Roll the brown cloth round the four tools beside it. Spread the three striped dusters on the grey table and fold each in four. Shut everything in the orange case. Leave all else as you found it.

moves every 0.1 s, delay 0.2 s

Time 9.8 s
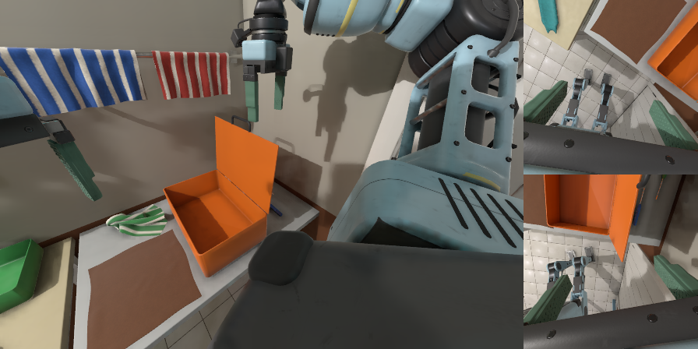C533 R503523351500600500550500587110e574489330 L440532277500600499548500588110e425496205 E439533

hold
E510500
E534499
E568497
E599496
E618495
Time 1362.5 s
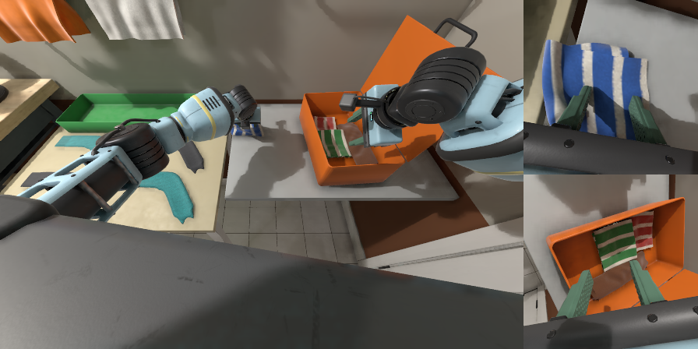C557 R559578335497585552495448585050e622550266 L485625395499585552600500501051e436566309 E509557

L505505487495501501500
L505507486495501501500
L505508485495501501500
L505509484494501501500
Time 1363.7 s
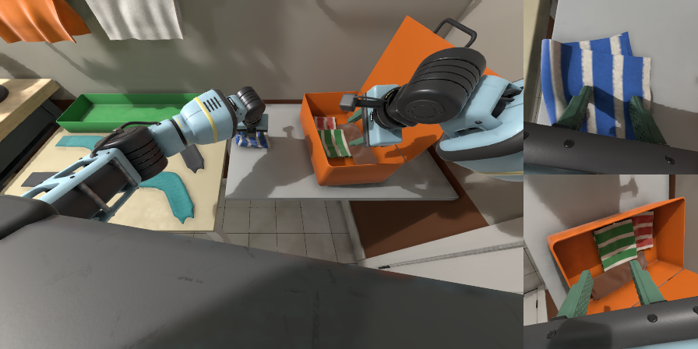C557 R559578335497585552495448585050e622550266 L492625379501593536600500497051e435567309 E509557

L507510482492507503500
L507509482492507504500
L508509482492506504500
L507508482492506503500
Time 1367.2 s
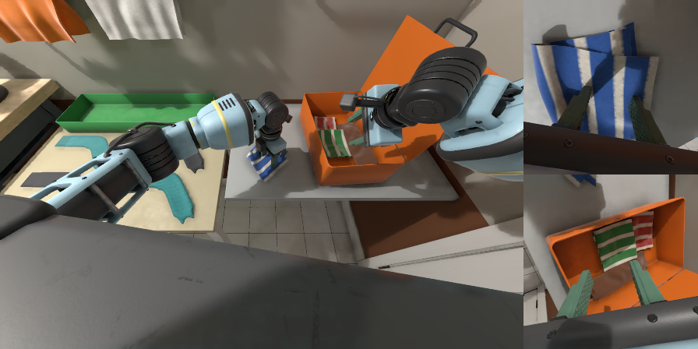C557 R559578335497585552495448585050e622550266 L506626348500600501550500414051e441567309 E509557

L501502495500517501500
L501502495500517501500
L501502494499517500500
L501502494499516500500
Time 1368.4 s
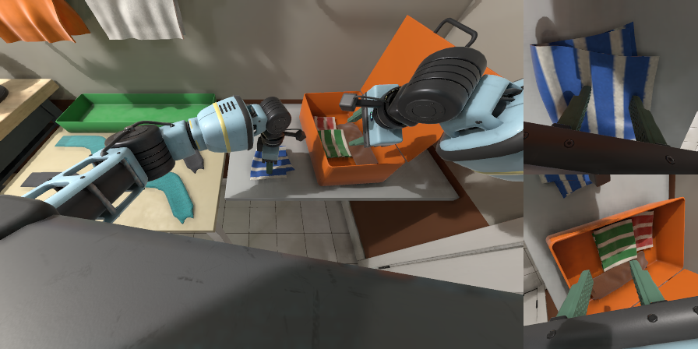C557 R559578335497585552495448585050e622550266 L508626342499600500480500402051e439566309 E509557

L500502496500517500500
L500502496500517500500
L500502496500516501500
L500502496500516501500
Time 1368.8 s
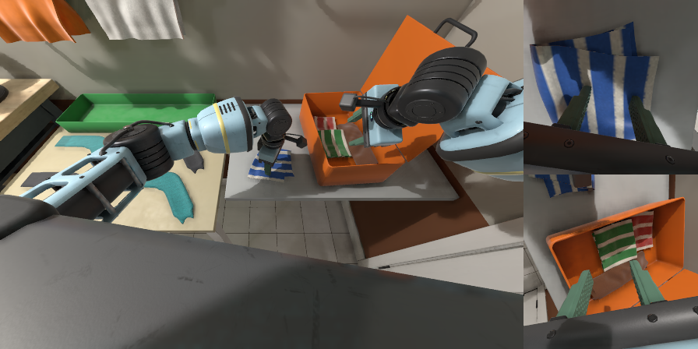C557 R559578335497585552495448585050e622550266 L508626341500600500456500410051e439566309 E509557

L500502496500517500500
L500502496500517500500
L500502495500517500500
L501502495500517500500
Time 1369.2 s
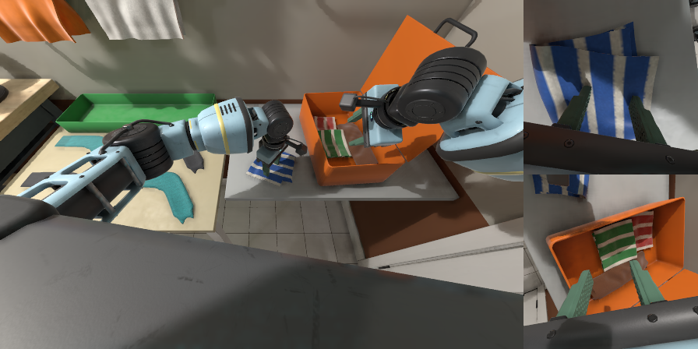C557 R559578335497585552495448585050e622550266 L508626339499600500436499424051e438565309 E509557

L500502495500516500500
L500502495500516500500
L500502495500517500500
L500502495500517500500
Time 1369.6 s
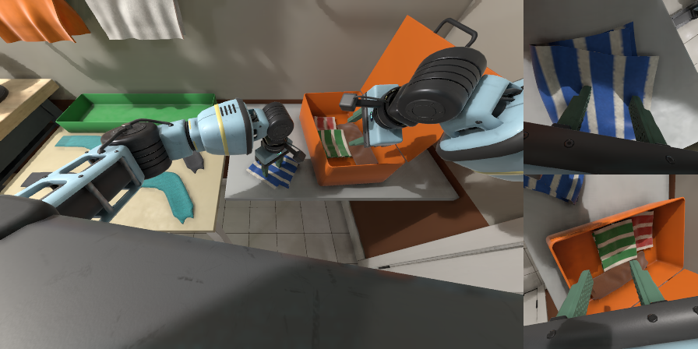C557 R559578335497585552495448585050e622550266 L509626337499600500419499441051e438565310 E509557

L500502495500516500500
L500502495500517500500
L501502494500517500500
L501502494500516500500
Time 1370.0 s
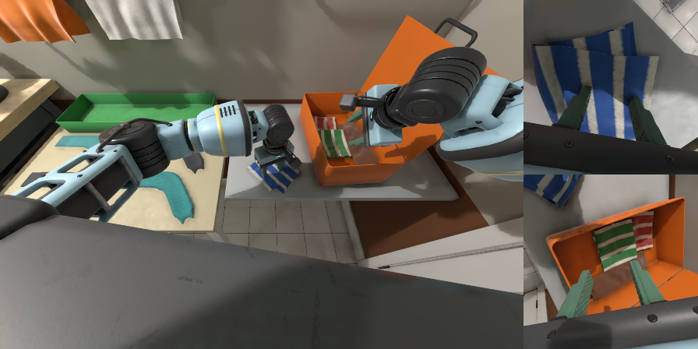C557 R559578335497585552495448585050e622550266 L509626335499600500407499463051e437564310 E509557

L500502495500516500500
L500502495499515500500
L500502496499513500500
L500502497500509500500
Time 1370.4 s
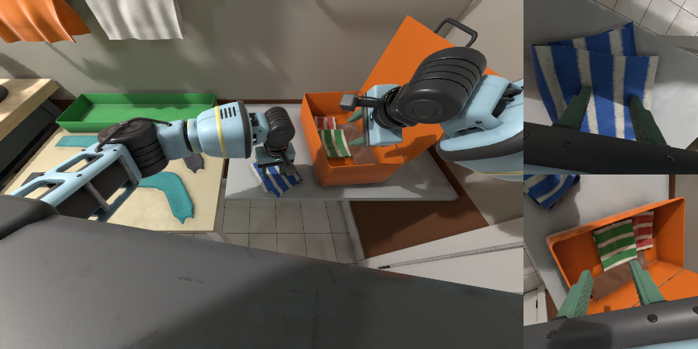C557 R559578335497585552495448585050e622550266 L509626333499600500401499486051e437564310 E509557

L500502498500506500500
hold
hold
hold
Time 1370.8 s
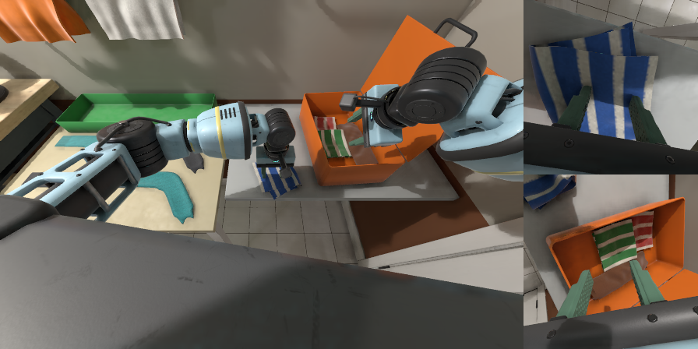C557 R559578335497585552495448585050e622550266 L509626332499600500400499498051e437564310 E509557

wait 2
L499501499500499500500
L499501499500497500500
L499502499500493500500
L499501498500489499500
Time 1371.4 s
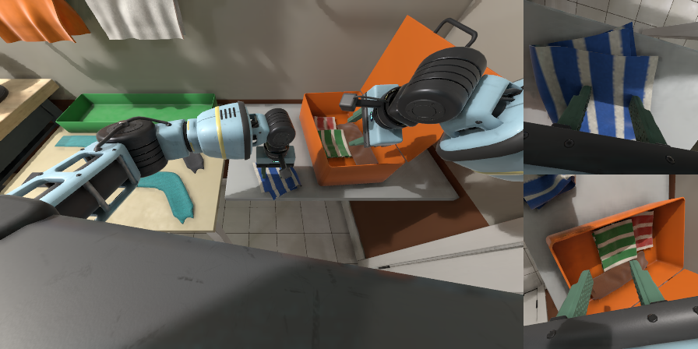C557 R559578335497585552495448585050e622550266 L509626332499600500400499496051e437564310 E509557

L499501497500487499500
L499502496500485500500
L499502496500484500500
L499502496500484500500
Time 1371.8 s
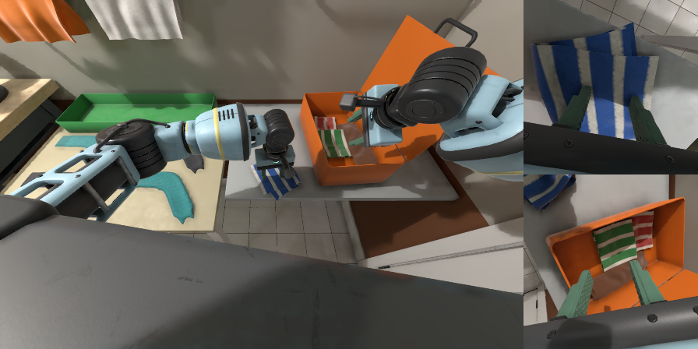C557 R559578335497585552495448585050e622550266 L509626331499600500402499478051e436565309 E509557

L499502497500485500500
L499502496499485499500
L499502496499484499500
L499502496500484500500
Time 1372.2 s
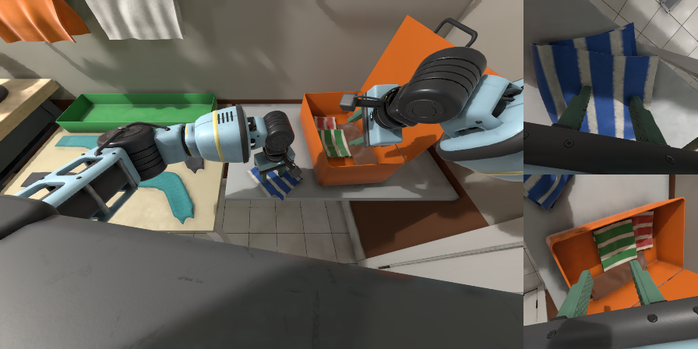C557 R559578335497585552495448585050e622550266 L509626329500600500410500456051e435567309 E509557

L499502496500484500500
L499501496500484500500
L499502496500484500500
L500502495500484499500
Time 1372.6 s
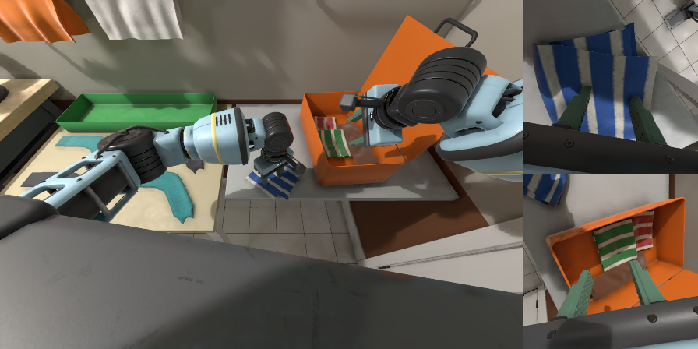C557 R559578335497585552495448585050e622550266 L508626328500600500423500436051e434568308 E509557

L500502494500484499500
L499502494500485500500
L499502494500484500500
L499502494500484500500
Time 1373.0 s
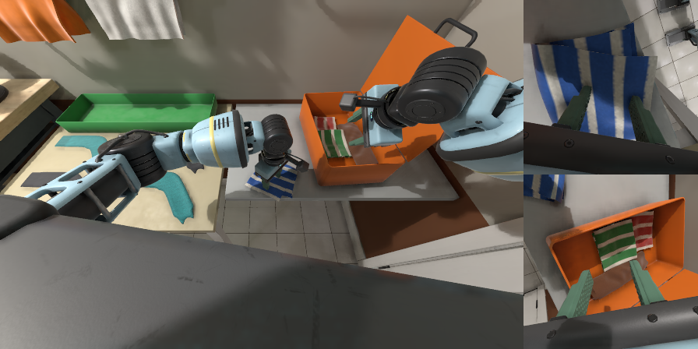C557 R559578335497585552495448585050e622550266 L508626326500600500439500421051e434570307 E509557

L499502494500484500500
L499502494500484500500
L499501494500485500500
L499502494500486500500
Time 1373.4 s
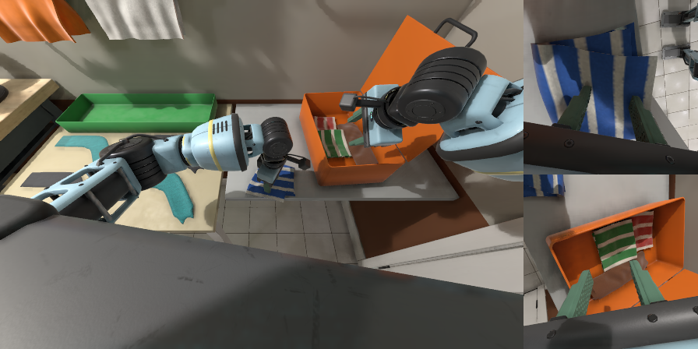C557 R559578335497585552495448585050e622550266 L508626323500600500459500409051e433573306 E509557

L500502493500488500500
L500502492500491500500
L500502492500495500500
L499502492
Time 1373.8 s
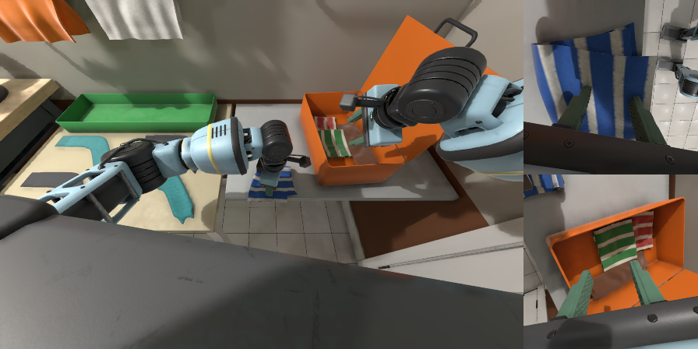C557 R559578335497585552495448585050e622550266 L508626320500600500475500403051e433575305 E509557

L499502493
L500502495
L500501497
hold
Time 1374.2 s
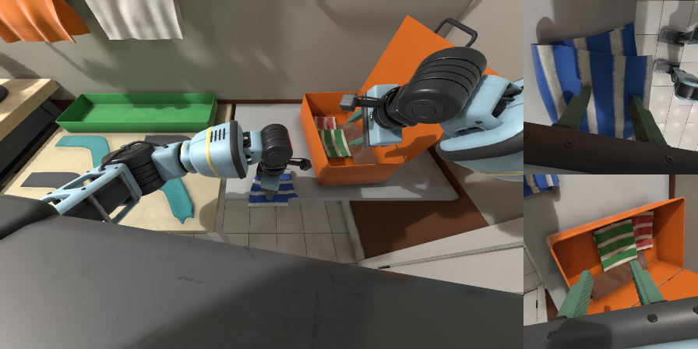C557 R559578335497585552495448585050e622550266 L508626318500600500477500403051e433575305 E509557

hold
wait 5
L500498500
L500495500501501500497
L500490500501503500500
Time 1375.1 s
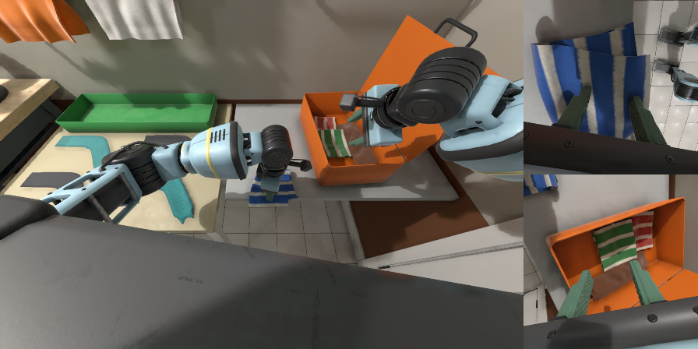C557 R559578335497585552495448585050e622550266 L508625317500600500477500403051e432575305 E509557

L500486499502504500497
L501484499502505500500
L501485499503507500500
L501488498503511500500
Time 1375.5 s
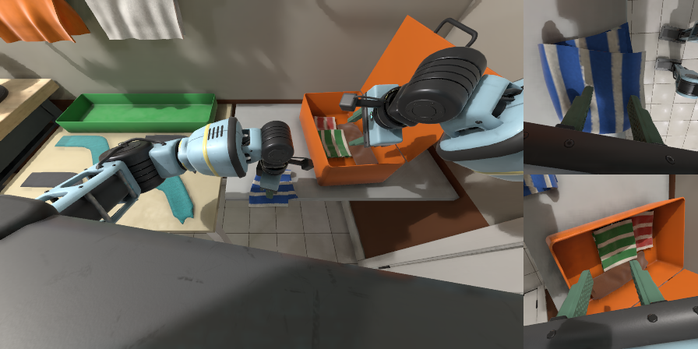C557 R559578335497585552495448585050e622550266 L508620317500600503472502404047e432573306 E509557

L500492498504514501500
L501494498505517501500
L501495497505518501496
L501494497505518500500
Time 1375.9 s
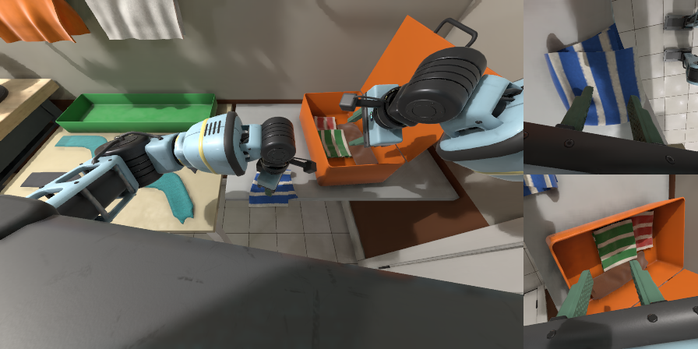C557 R559578335497585552495448585050e622550266 L508616316500600509453508412047e432570307 E509557

L501494498504517500500
L501495498504517501500
L501495497505517501497
L501494497505518500500
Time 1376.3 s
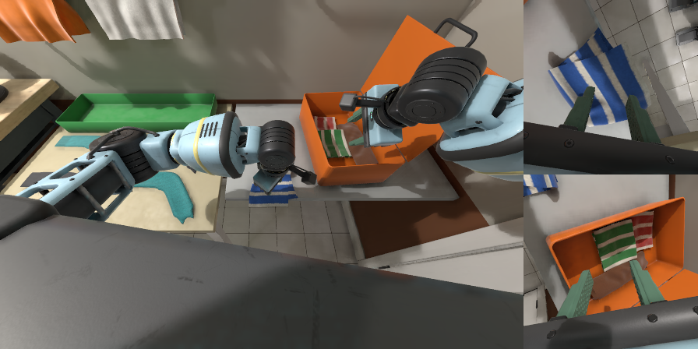C557 R559578335497585552495448585050e622550266 L509614315503599515431513428043e431567308 E509557

L501494497505518500500
L501494498505517501500
L502495498505517501497
L502495497505518501500
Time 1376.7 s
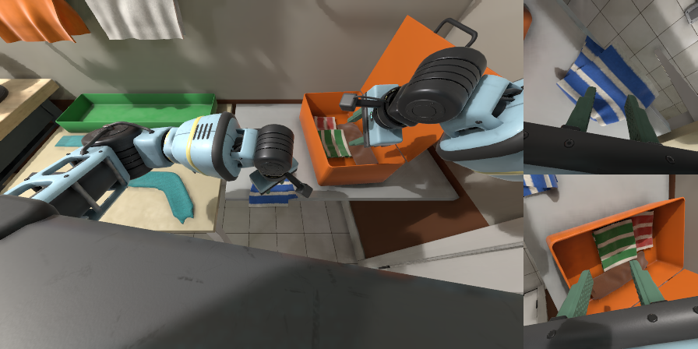C557 R559578335497585552495448585050e622550266 L509611314507597521415517450040e429564309 E509557

L501496496505517501500
L501497496506516503500
L502499497507516505500
L502500496508516506500
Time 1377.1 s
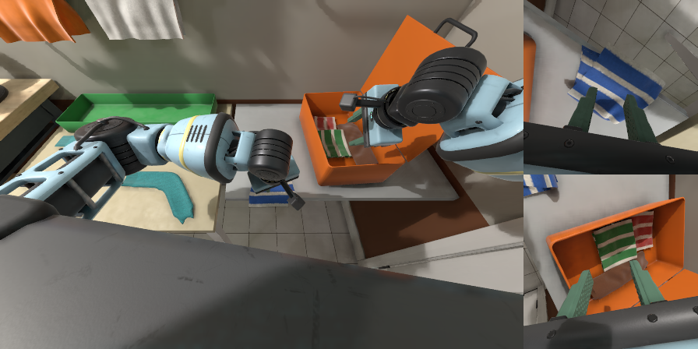C557 R559578335497585552495448585050e622550266 L510609312511596527405518475037e429562310 E509557

L501501496508515506497
L502501496508515506500
L502501496508515506497
L502501496509514507500
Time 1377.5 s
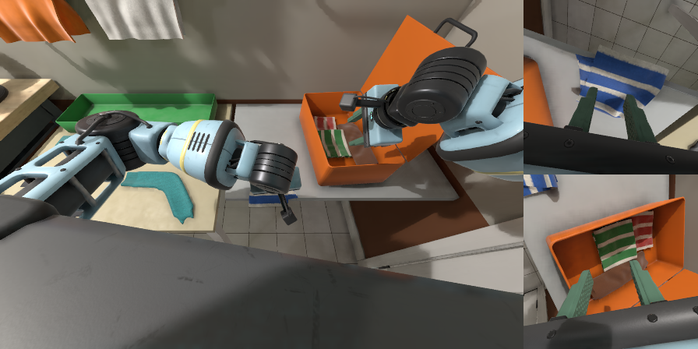C557 R559578335497585552495448585050e622550266 L510610311509593536401510499034e431559311 E509557

L501501496509514507500
L502501496508515506500
L502501496508515506500
L502501496509515506500
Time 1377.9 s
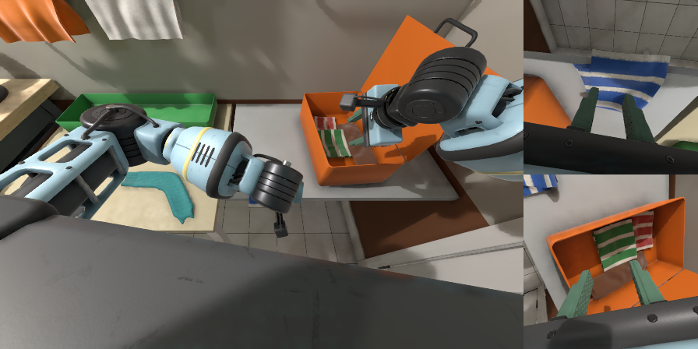C557 R559578335497585552495448585050e622550266 L511610309510589545402499522033e435556312 E509557

L502501496509515507497e509489502
L502501495508515507500e509489502
L503500496508514506500
L503501495508514506500
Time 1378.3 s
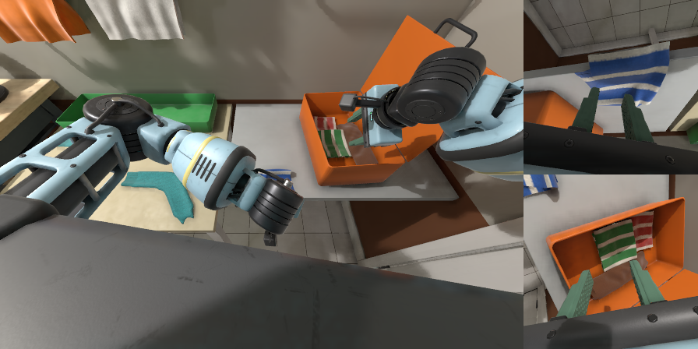C557 R559578335497585552495448585050e622550266 L512611307513583554411486543030e438552313 E509557

L502501496508515506500
L502501496509515507500
L503501495509515507500
L503501495509514507497
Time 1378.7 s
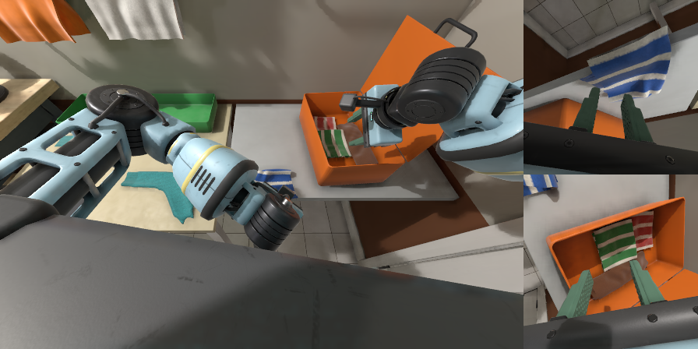C557 R559578335497585552495448585050e622550266 L513611305518577561424471558030e442549313 E509557

L503503496509513508500
L502505497509511509500
L502507497510510510500
L502508498511509511500
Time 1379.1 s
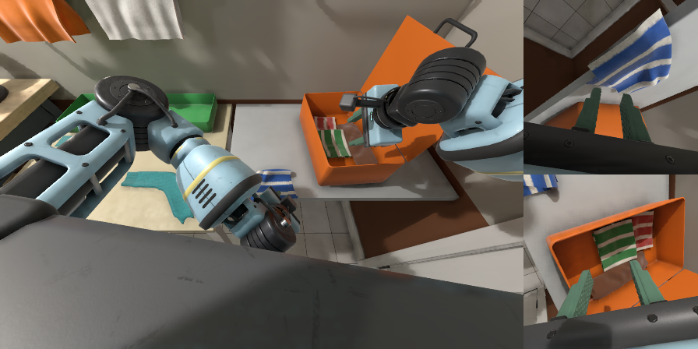C557 R559578335497585552495448585050e622550266 L514612303521571567441455567027e448546313 E509557

L502508498512508511500
L502508498512508511500
L502508497512508511500
L502508497512508511500
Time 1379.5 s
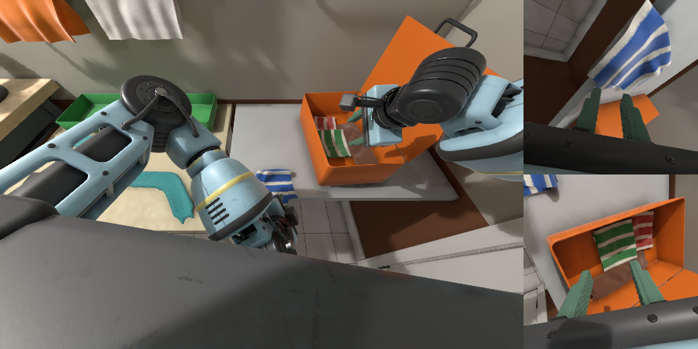C557 R559578335497585552495448585050e622550266 L515616302520562576459435564027e458546311 E509557

L502508497512508511497
L502508498512507512500
L502508498512507512500e518510491
L502508497511508511500e510516493
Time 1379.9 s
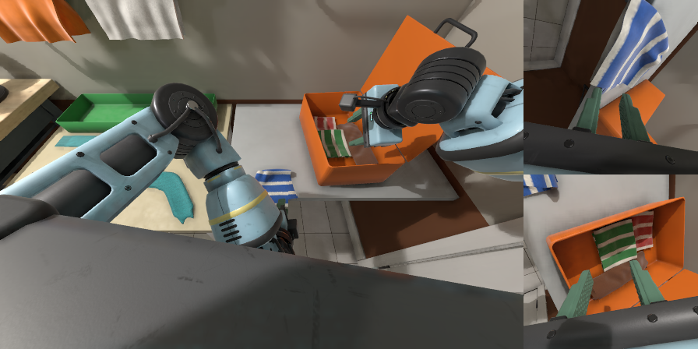C557 R559578335497585552495448585050e622550266 L516619302520551584479419554024e469547307 E509557

L502508497510507510500e505518494
L502506498508505507500e504514495
L502504499505503505500e502509497
Le500505499
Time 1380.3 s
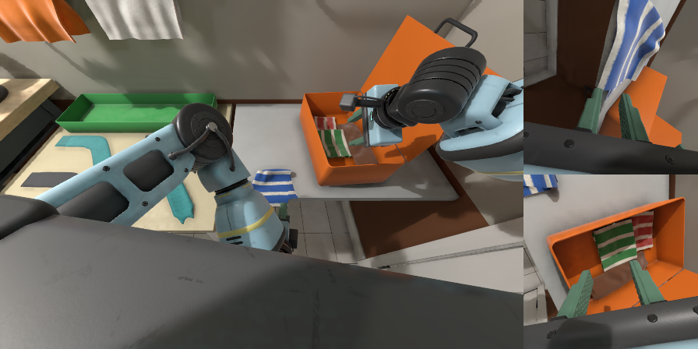C557 R559578335497585552495448585050e622550266 L517622301522541589496410542024e473554304 E509557

hold
hold
L497500500e496503501
L495501500500500500500e491506503
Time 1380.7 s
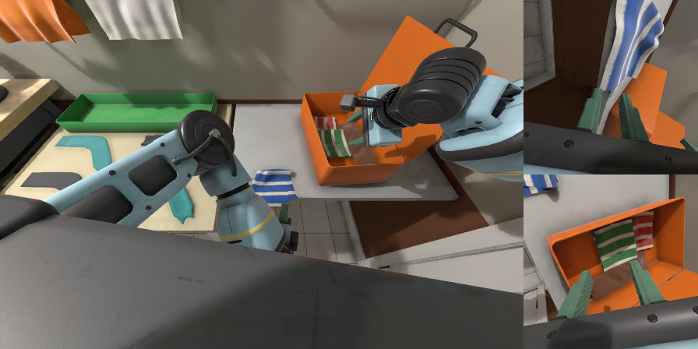C557 R559578335497585552495448585050e622550266 L517623300522540589499409541024e473555304 E509557

L491502501e489508503
L489501501500499501500e488507503
L488501502
L488502501500499500500
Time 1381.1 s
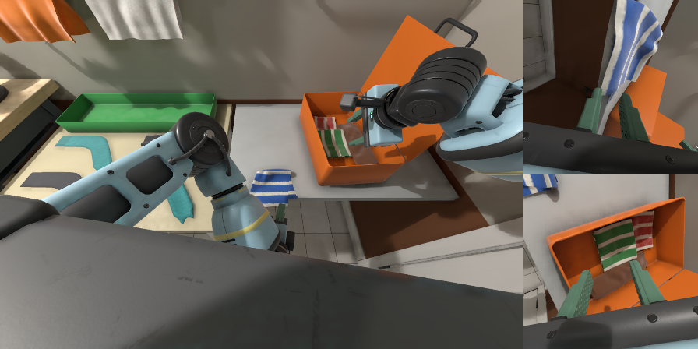C557 R559578335497585552495448585050e622550266 L514623301521540589499409541024e468557305 E509557

L489503502500499500500
L492502502
L494502503
L495503504
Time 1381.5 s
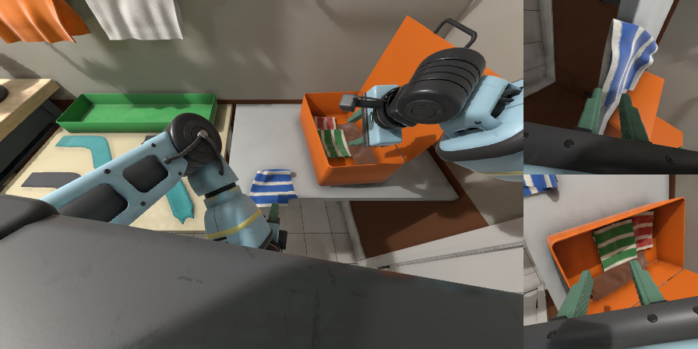C557 R559578335497585552495448585050e622550266 L509624301520540589499409541024e465558306 E509557

L496503504
L496502504
L497502503
L498501502
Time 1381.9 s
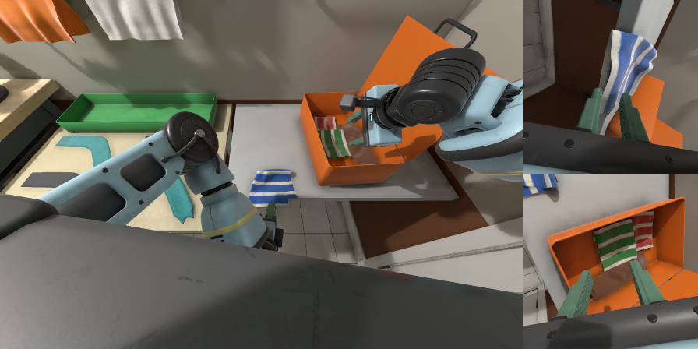C557 R559578335497585552495448585050e622550266 L507625303520540589499409541024e464558307 E509557

hold
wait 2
L500501501
L500501502
L500501503
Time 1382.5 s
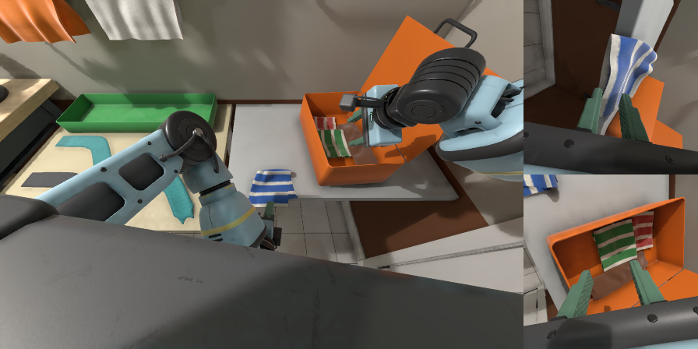C557 R559578335497585552495448585050e622550266 L507626304520540589499409541024e463558307 E509557

L500501504500500501500
L500501504
L500501504
L500501504
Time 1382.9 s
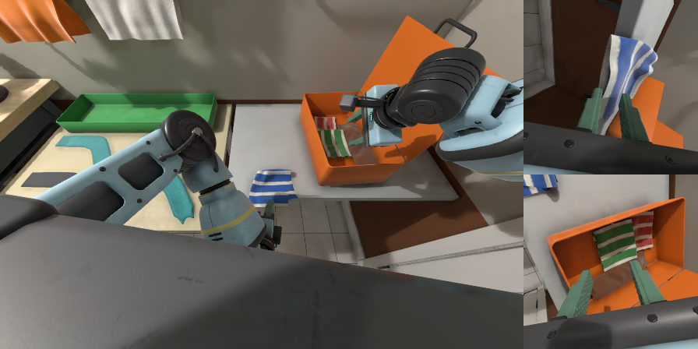C557 R559578335497585552495448585050e622550266 L507626305520540589499409541024e463557307 E509557

L500501505
L500500505
L500500504
L500499503
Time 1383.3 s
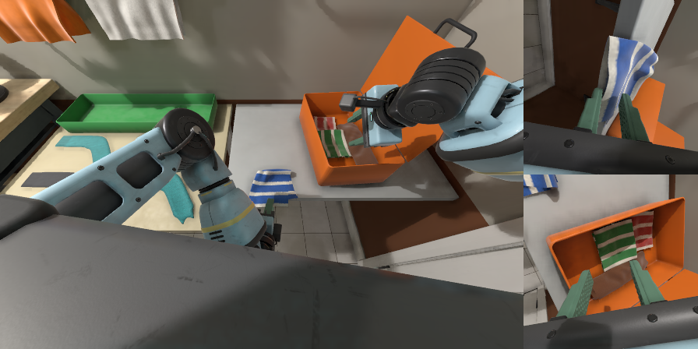C557 R559578335497585552495448585050e622550266 L507627307520540589500409541024e462556308 E509557

L500498502
L500497502
L501497502
L501496501
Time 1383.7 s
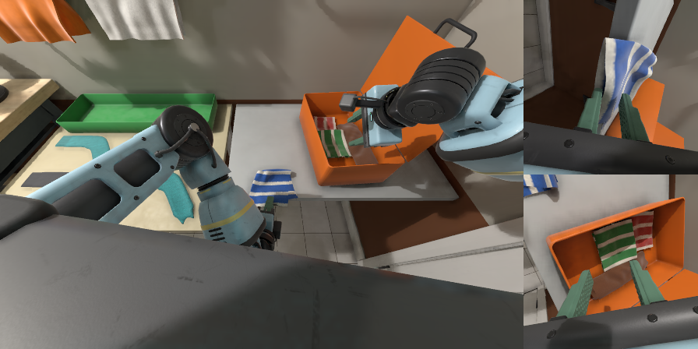C557 R559578335497585552495448585050e622550266 L507626308520540589500409541024e462555308 E509557

L501496501
L502496501
L502497500
L502497500
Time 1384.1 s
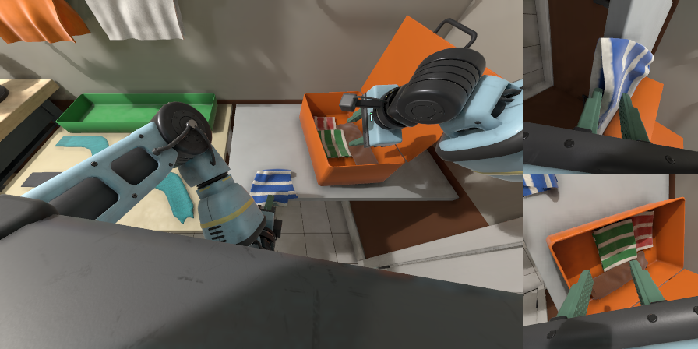C557 R559578335497585552495448585050e622550266 L507624309520540589500409541024e462554309 E509557

L502497500
hold
hold
hold
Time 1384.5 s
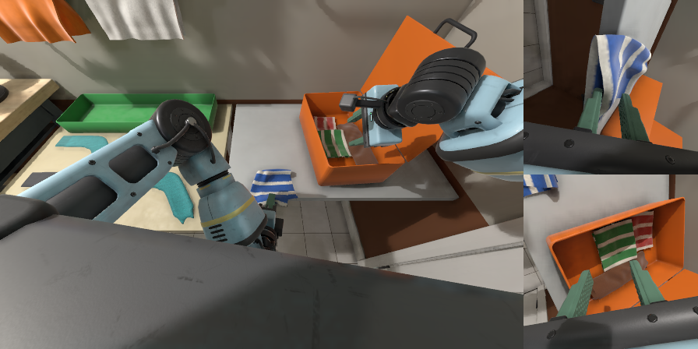C557 R559578335497585552495448585050e622550266 L508623309520540589500409541024e462553309 E509557

L500499500
L500498500
L500497500
L501496500
L501496500
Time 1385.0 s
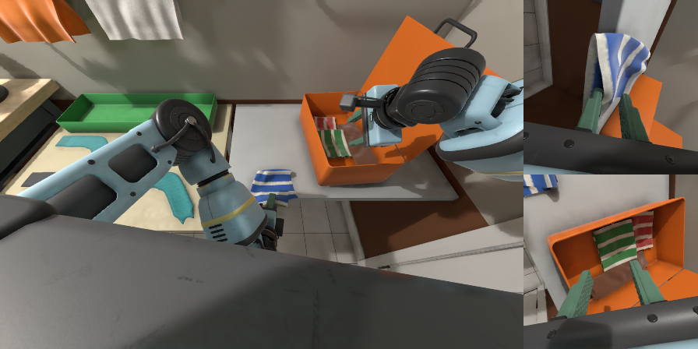C557 R559578335497585552495448585050e622550266 L508623309520540589500409541024e462553309 E509557

L501496499
L501496499
L501495500
L501495500
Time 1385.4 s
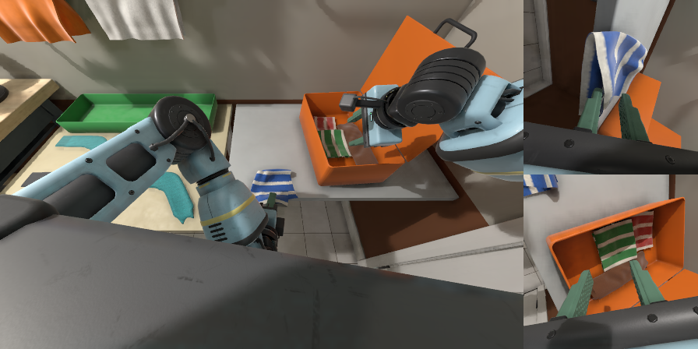C557 R559578335497585552495448585050e622550266 L508621308520540589500409541024e462552309 E509557

L501496500
L501497499
hold
L500499500
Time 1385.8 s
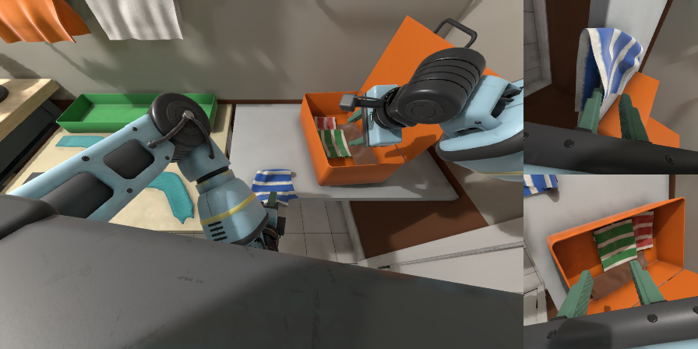C557 R559578335497585552495448585050e622550266 L509619309520540589500409541024e462551309 E509557

L500499500
hold
hold
hold
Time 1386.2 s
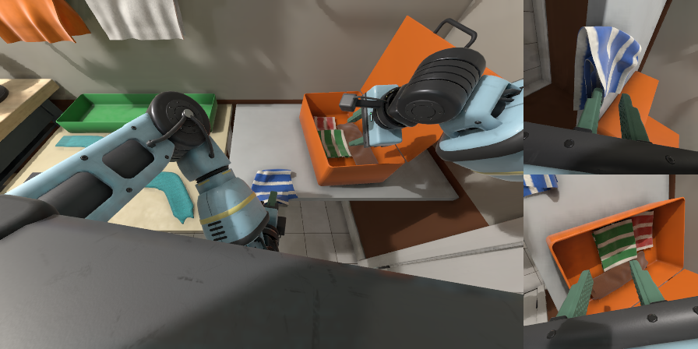C557 R559578335497585552495448585050e622550266 L509618308520540589500409541024e462550309 E509557

L501501501
L501501502
L501501503
L502501504
L502501504
L502501504
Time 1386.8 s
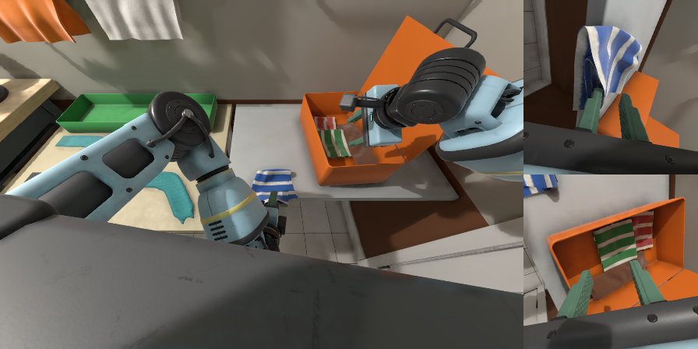C557 R559578335497585552495448585050e622550266 L509619309520540589500409541024e462550309 E509557

L502501504
L503501503
L504500502
L505500502
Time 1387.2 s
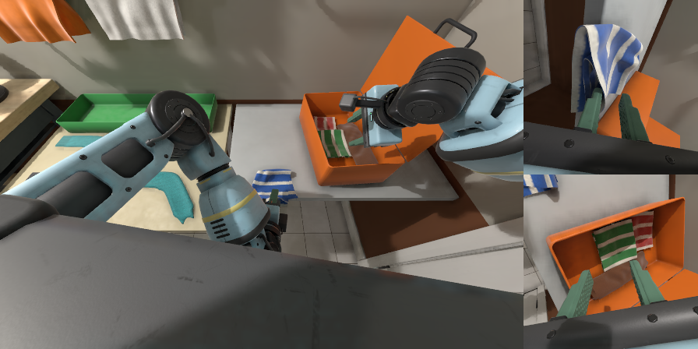C557 R559578335497585552495448585050e622550266 L510619311520540589500409541024e462550309 E509557

L505500502
L505500502
L505500501
L505500501
